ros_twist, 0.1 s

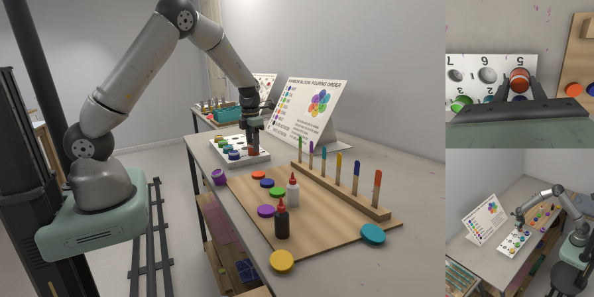R 551 160 59, 0 0 -100, 7 -100 0, 43. Base. Camera 208 -686 383, 24 91 -33, 95 -29 -11

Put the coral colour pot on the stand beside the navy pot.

twist: {linear: {x: 0.001, y: 0.003, z: -0.053}, angular: {x: 0.00, y: 0.00, z: 0.00}}
gripper: {position: 0.030}
cmd_vel: {linear: {x: 0.000, y: 0.000}, angular: {z: 0.00}}
